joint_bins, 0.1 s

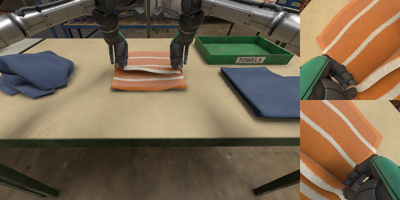R joints 120 19 -94 55 89 -77 30, 712 -105 40, -28 -4 -96, 95 11 -28, 1, tips 15 44 122, 20 60 125, 3 58 124, -12 54 122, -27 56 109. L joints 119 21 -91 56 86 -79 29, 709 111 44, -28 4 -96, -95 11 29, 0, tips 16 -44 122, 21 -58 125, 4 -57 125, -12 -52 121, -28 -54 109. Torso joints 98. Base. Head 0 24. Camera 240 0 303, 72 0 -69, 0 -100 0

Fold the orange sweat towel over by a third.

127 126 128 124 128 129 125 0 128 128 128 128 128 128 128 128 128 128 128 128 128 128 128 127 126 128 123 128 129 126 0 128 128 128 128 128 128 128 128 128 128 128 128 128 128 128 128 128 128 128 128 128
